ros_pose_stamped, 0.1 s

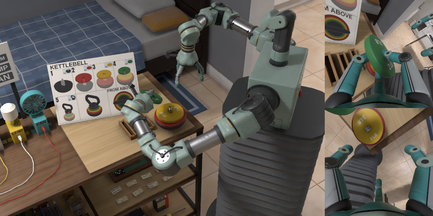R 434 -86 1073, 5 4 -100, -20 -98 -5, 127, tips 0 -72 147, 62 36 147, -62 36 147. L 557 57 1024, 12 -89 -43, -37 -45 81, 1, tips 0 13 145, 3 -5 145, -6 -3 146. Base. Camera -120 1348 2202, 33 -69 -65, -92 -40 -4
right_pose: {position: {x: 0.4340, y: -0.0856, z: 1.0728}, orientation: {x: -0.994, y: 0.100, z: -0.022, w: 0.024}}
right_gripper: {position: 0.1272}
right_thumb: {thumb_x: 0.0000, thumb_y: -0.0718, thumb_z: 0.1467}
right_index: {index_x: 0.0617, index_y: 0.0356, index_z: 0.1469}
right_middle: {middle_x: -0.0620, middle_y: 0.0359, middle_z: 0.1466}
left_pose: {position: {x: 0.5567, y: 0.0570, z: 1.0242}, orientation: {x: 0.837, y: -0.129, z: 0.153, w: 0.509}}
left_gripper: {position: 0.0010}
left_thumb: {thumb_x: 0.0000, thumb_y: 0.0128, thumb_z: 0.1449}
left_index: {index_x: 0.0029, index_y: -0.0053, index_z: 0.1450}
left_middle: {middle_x: -0.0060, middle_y: -0.0030, middle_z: 0.1456}
base: {forward: 0.0000, left: 0.0000, turn_left: 0.000}

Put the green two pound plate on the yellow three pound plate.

right_pose: {position: {x: 0.4466, y: -0.0614, z: 1.0806}, orientation: {x: -0.980, y: 0.195, z: -0.016, w: 0.017}}
right_gripper: {position: 0.1274}
right_thumb: {thumb_x: 0.0000, thumb_y: -0.0715, thumb_z: 0.1465}
right_index: {index_x: 0.0620, index_y: 0.0359, index_z: 0.1468}
right_middle: {middle_x: -0.0621, middle_y: 0.0360, middle_z: 0.1470}
left_pose: {position: {x: 0.5326, y: 0.0460, z: 1.0254}, orientation: {x: 0.799, y: -0.091, z: 0.114, w: 0.584}}
left_gripper: {position: 0.0342}
left_thumb: {thumb_x: 0.0000, thumb_y: -0.0132, thumb_z: 0.1281}
left_index: {index_x: -0.0278, index_y: 0.0165, index_z: 0.1131}
left_middle: {middle_x: 0.0261, middle_y: 0.0153, middle_z: 0.1140}
